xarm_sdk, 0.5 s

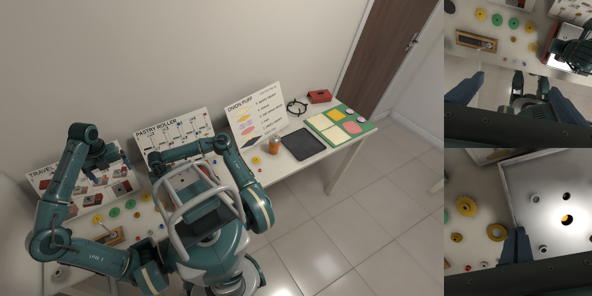R 426 58 112, 0 0 -100, -4 -100 0, 2. L 358 212 420, 0 0 -100, 0 -100 0, 110. Base. Camera -263 52 1101, 59 -27 -76, -47 -88 -5
right.set_servo_cartesian([426.3, 57.6, 112.1, 180.0, -0.2, -2.4])
right.set_gripper_position(19)
left.set_servo_cartesian([358.4, 212.1, 419.8, 179.9, 0.1, 0.1])
left.set_gripper_position(850)
base.move(0.0, 0.0, 0.0)

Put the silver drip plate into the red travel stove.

right.set_servo_cartesian([425.8, 57.4, 100.1, 179.7, -0.2, -2.4])
right.set_gripper_position(0)
left.set_servo_cartesian([358.2, 212.1, 419.9, 179.9, 0.1, 0.1])
base.move(-0.1, 0.0, 0.0)
